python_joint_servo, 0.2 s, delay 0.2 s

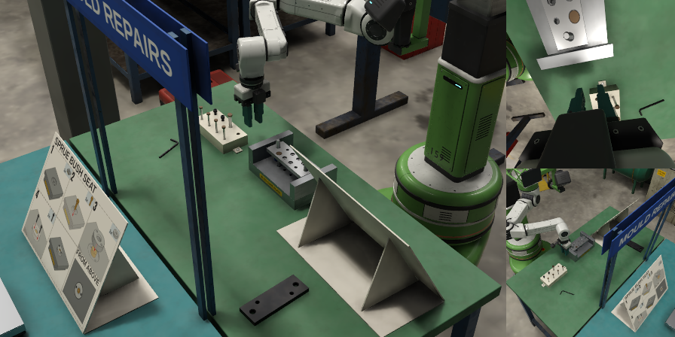R joints 64 94 -91 130 93 -87 -26, 753 -52 988, 0 1 -100, 100 5 0, 26. Torso joints 404. Base. Camera 1597 1390 2103, -40 -68 -61, -85 52 -3
arm.servo_j([1.109, 1.634, -1.585, 2.272, 1.615, -1.513, -0.455])
arm.gripper.move(0.026)
torso.move(0.404)
base.move(0.000, 0.000, 0.000)

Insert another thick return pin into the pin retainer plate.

arm.servo_j([1.261, 1.613, -1.607, 2.167, 1.589, -1.515, -0.711])
